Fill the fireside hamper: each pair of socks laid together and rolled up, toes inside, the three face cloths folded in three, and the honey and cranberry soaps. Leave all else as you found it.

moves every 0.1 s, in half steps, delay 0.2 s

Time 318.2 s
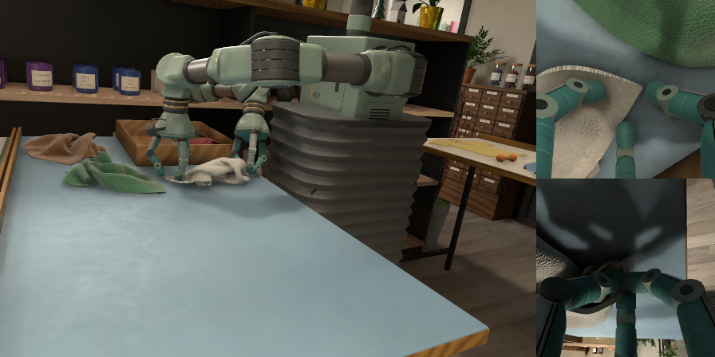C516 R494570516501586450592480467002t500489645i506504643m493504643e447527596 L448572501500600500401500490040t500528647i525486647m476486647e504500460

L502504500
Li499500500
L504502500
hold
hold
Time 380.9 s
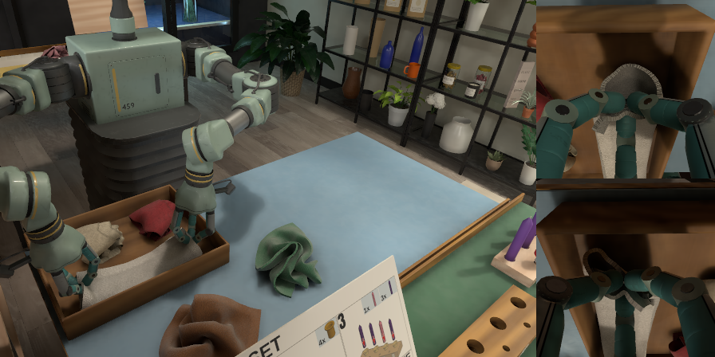C533 R413661395514598511486491599005t500489644i508503644m490505644e343597424 L463661432486599489592508461003t500510644i508495644m491495644e499598503

R499510504499502502500 L503512503
R499510502 L501510504
R501510502 L501510504
R501510502 L501510504
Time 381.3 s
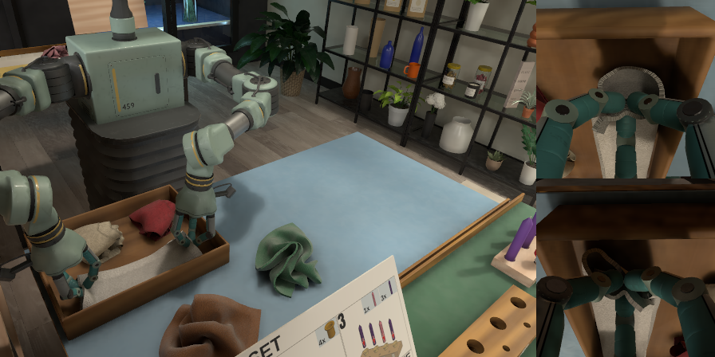C533 R413663395514598511487491599005t500489644i508503644m490505644e344598424 L463663432486599489592508461003t500510644i508495644m491495644e499600503

R501510504 L501512504
R501510504 L501510504
R501510504 L501510504
R501508502 L501510502
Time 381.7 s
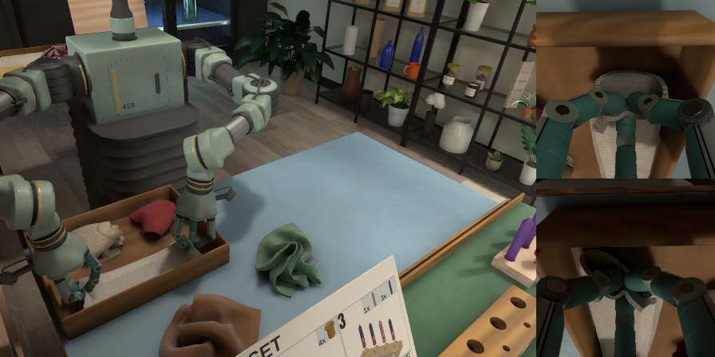C533 R413666395514599510487491599005t500489644i508503644m490505644e344599424 L463666432486599489592508461003t500510644i508495644m491495644e499601504

R499508502 L501512502
R499510502 L501512504
R499510502 L499510504501500502500
R501510502 L501510504
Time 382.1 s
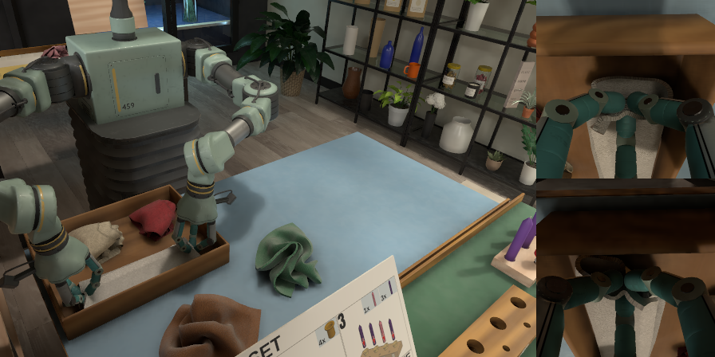C533 R413668395514599510487491599005t500489644i508503644m490505644e344601424 L463668432487599489592508461003t500510644i508495644m491495644e499603504

R501510504 L501510504
L501506504
Rm506497498
hold
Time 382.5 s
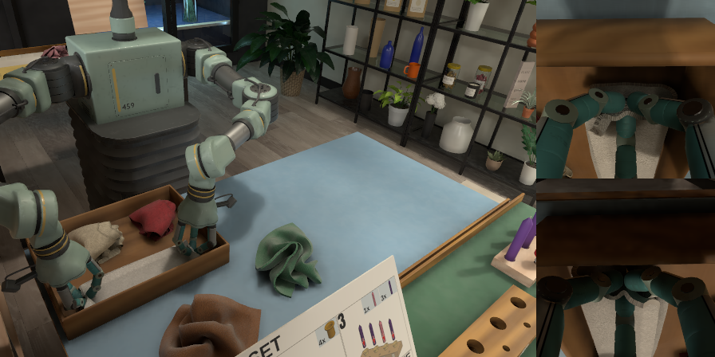C533 R413670395514599511487491599005t500489644i508503644m490505644e345602424 L463671433485598490592510461003t500510644i508495644m491495644e499605504

hold
R499496502499500502500t500502500i496500499m504498498 L499498502501500498500t500490495i487507492m513507492
R499496502497500503500t500497501i502503501m499501500 L501496504502500494500t500498498i496502497m504502497
R499496502494498507500t500492502i508507502m494505502 L501494504504500493500t500507502i506496502m494496502
R499496502494498507500t500491502i509507502m492505502 L503494505505500491500t500510503i510494503m491494503
R499494502493498509500i508506502m492505502 L503496505505500491500t500511502i510493503m490494503
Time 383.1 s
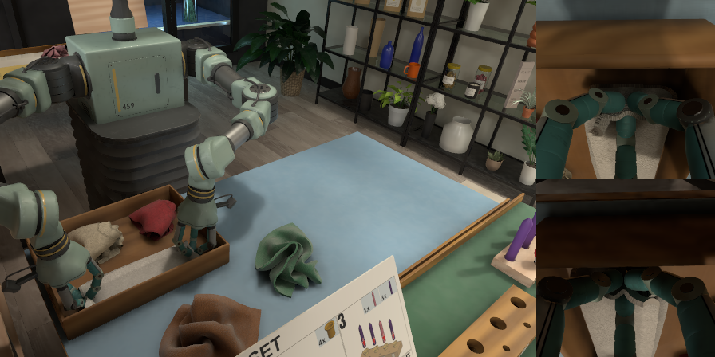C533 R413670395513599510487492599006t500488645i509503644m490505645e345602424 L463671433487599490592509461004t500511644i509495644m491495644e499605503

R499494502494500507500m493504501 L503496505505500491500t500506501i506496502m491495503
R499492502493500509500t500494500i506504500m490506501 L503494505504500493500t500507500i507496500m489493501
R498492501494500507500i505503500m490506501 L502492507504500493500m490494501
R496492501494500507500 L504492507504500493500t500503500m491495501
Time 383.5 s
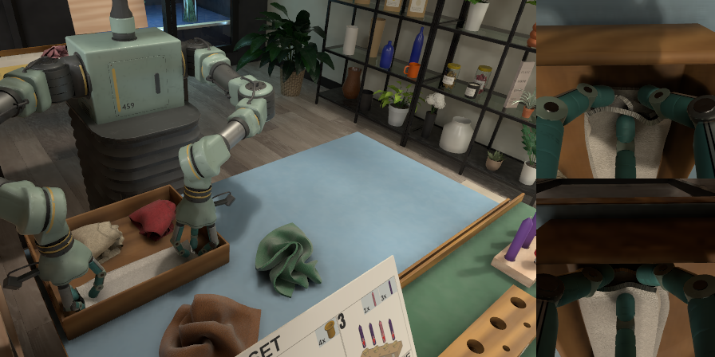C533 R413670394508599506487495599025t500479647i518510646m482510646e346601423 L464670433492599493592505461025t500522647i518489647m483490646e496602502

R496492501494500507500m495503500 L504492507506500493500i502499500m494497500
R496492501493500509500 L504492507506500493500m497498500
R496490501493500509500m502499500 L504492507506500493500m499500500
R496490501m504498500 L504490509504500493500m504502500
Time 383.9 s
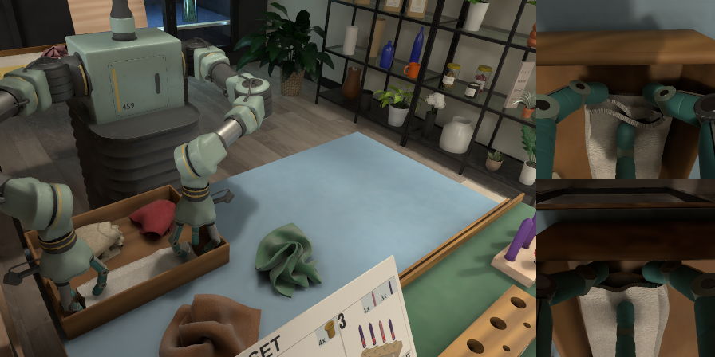C533 R412669394504600503487498599039t500474646i522513646m473515647e347599423 L465669434497600496592502462039t500526647i523487646m473484647e494600501

R494488500m505497500 L506488510m505503500
R494486500499500502500 L504486509
R492484500 L506486510m503502500
R494484500 L506486510
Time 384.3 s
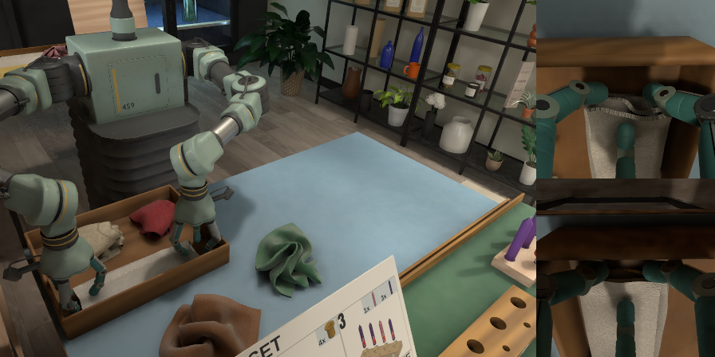C533 R411668393500600500487500599037t500474646i523513646m476514647e348598423 L465668435500600499592499461038t500526647i523487646m475485647e493598500

R494484500 L506486510
R496484501 L502484507
R498484501 L499484504
R499484504 L499482504
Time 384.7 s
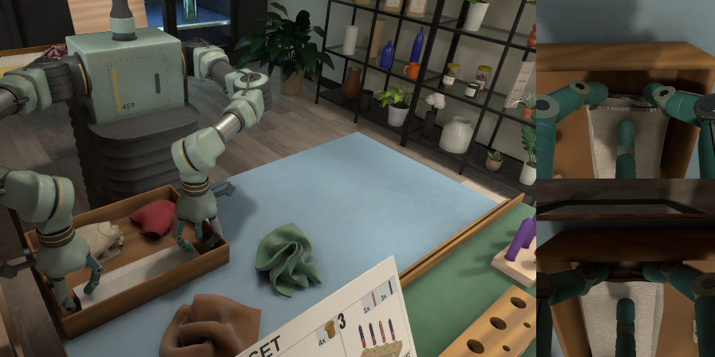C533 R410666393500600500487500599036t500474646i523513646m478513647e347597423 L467666436501600499592499462036t500526647i523487646m477487647e494597501

R499484504 L499484504
R501482504 L499484504
R501482504 L499484504
R501482504 L499482504
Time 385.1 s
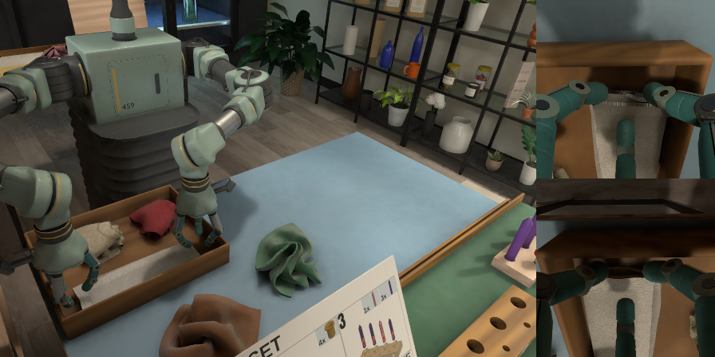C533 R410664393500600500487500599036t500474646i523513646m478513647e346595423 L466663436501600499592499461036t500526647i523487646m478487647e495595501

R499484504 L501482504
R499484502 L501484504
R499484502 L501484504
R501482502 L499484504
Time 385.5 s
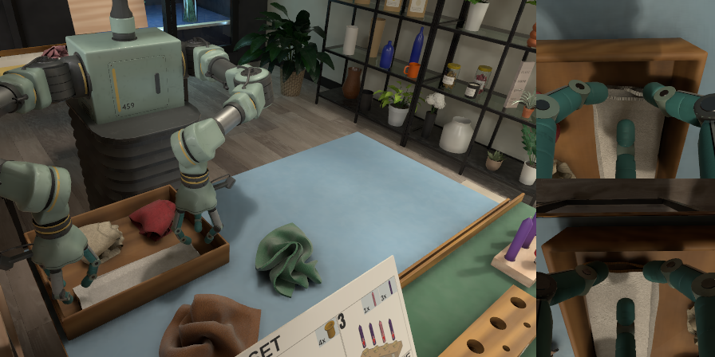C533 R410661393500600500487500599036t500474646i523513646m478513647e346594424 L466661436501600499592499461036t500526647i523487646m478487647e495593501

R501482504 L499484504
R499482504 L499484504
R499484504 L499484504
R499484504 L501482502
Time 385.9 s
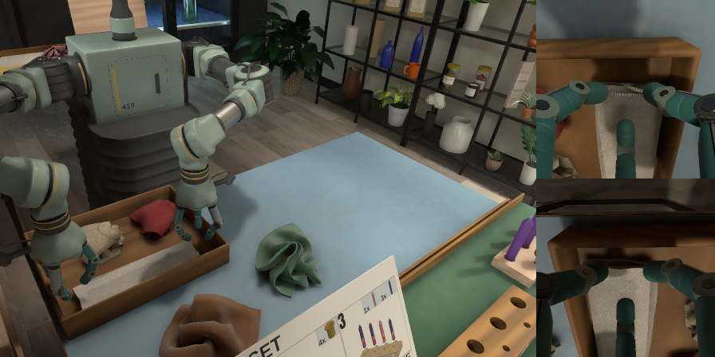C533 R410659393500600500487500599036t500474646i523513646m478513647e346593424 L466659436501600499592499461036t500526647i523487646m478487647e495592501

R501484504 L501482504
R501482504 L501484504
R501482504 L499484504
R499482502 L499484504
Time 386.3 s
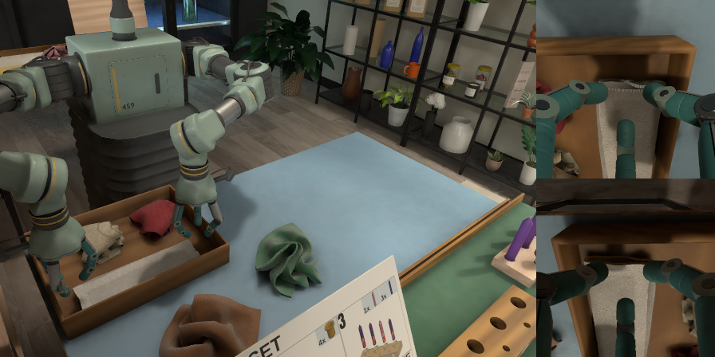C533 R410656393500600500487500599036t500474646i523513646m478513647e346591424 L466656436501600499592499461036t500526647i523487646m478487647e495590501

R499484502 L499484504
R499488502 L501488504
hold
hold
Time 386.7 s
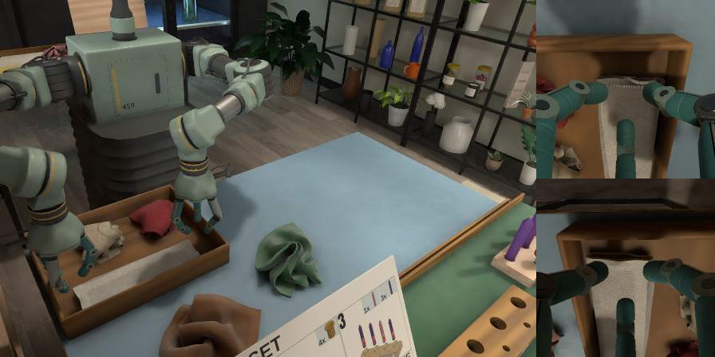C533 R410653393500600500487500599036t500474646i523513646m478513647e346590424 L466653436501600500592499461036t500526647i523487646m478487647e494588501

hold
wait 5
R523480515497502495500t500498500i502501500m498501500 L520486518500504500500t500502500i502499500m498499500
R547464524494504490500 L539472530500508500500
R567450534491506487500 L557460541500510500500
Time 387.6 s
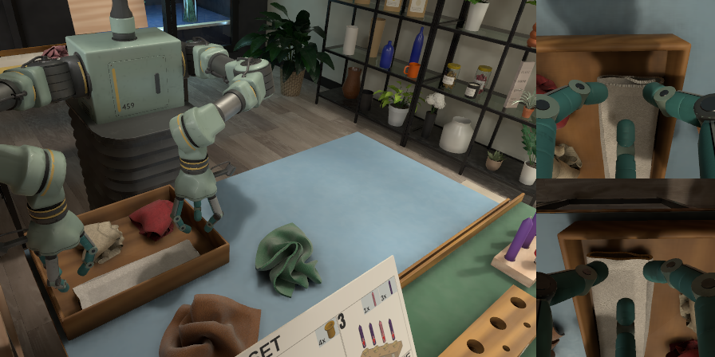C533 R410653393500600500487500599036t500474646i523513646m478513647e346590424 L466653437501600499592499461036t500526647i523487646m478487647e495588502

R571448535491506487500 L556460543501510502500
R569450534491506487500 L556460543501508502500
R568454532493506488500 L553464540502510501500
R573468529494506490500 L555476534500510500500
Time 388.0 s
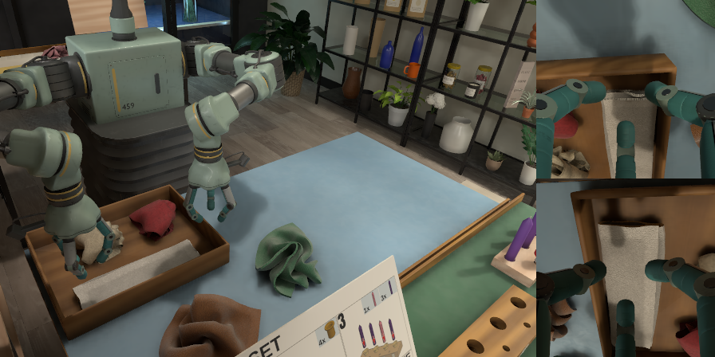C533 R420646397506600496490505599040t500472647i524514647m476514647e349588424 L475647442500600499590499457040t500528647i524486646m476486647e502584508

R580484527496506493500 L556492530500512500500
R587496524496504493500 L559504527500512500500
R590498525496504493500 L561506528500512500500
R589498525 L559504527500512500500
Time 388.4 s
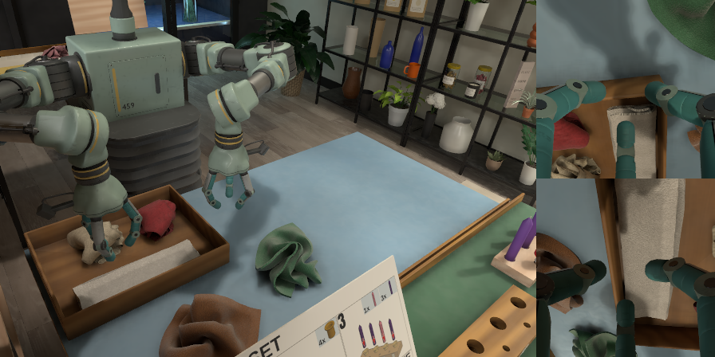C533 R433640402512599491494509599040t500472647i524514647m476514647e357586423 L484643448500600500587500451040t500528647i525486646m476486647e509580515

R588496527495504495500 L557504526500512500500
R586496526495502495500 L557504526500512500500
R586496526496502493500 L559504527500512500500
R587498524496504493500 L559504527500512500500
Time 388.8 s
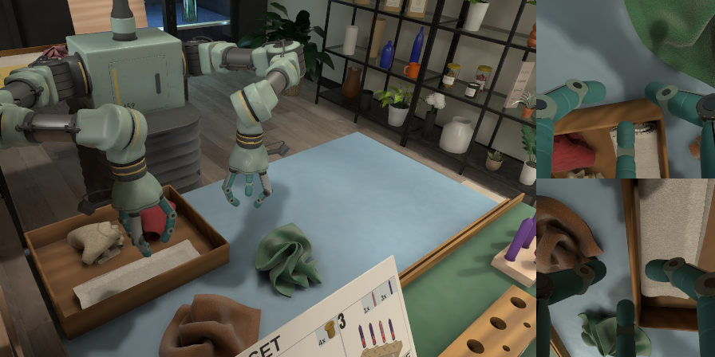C533 R448640405515598489496511599040t500472647i524514647m476514647e371586424 L494645452500600500584500445040t500528647i525486646m476486647e515581520

R589498525496504493500 L557504526500512500500
R589498525496504493500 L557504526500512500500
R587496524496502493500 L557504526501514498500
R587498524496504493500 L558504524501512498500
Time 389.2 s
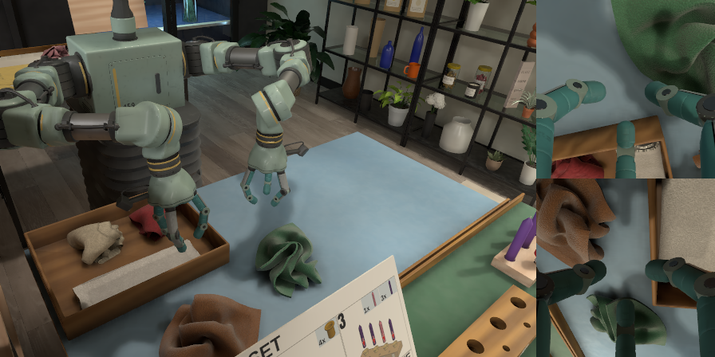C533 R466640410519597486500514599040t500472647i524514647m476514647e384587426 L506646457499600500579501438040t500528647i525486646m476486647e520581526

R587496524 L558504524500512500500
R587498524495504495500 L558504524500512500500
R581496523496502493500 L553504525500512500500
R555498518 L536502519
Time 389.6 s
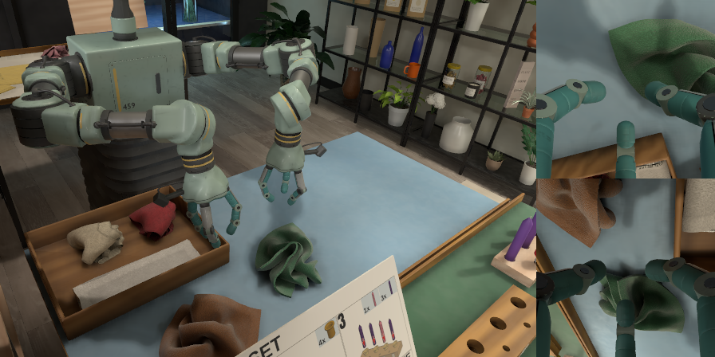C533 R482640414522596484502516599040t500472647i524514647m476514647e398588431 L517647461500600500573500432040t500528647i525486646m476486647e523582531

hold
hold
hold
hold
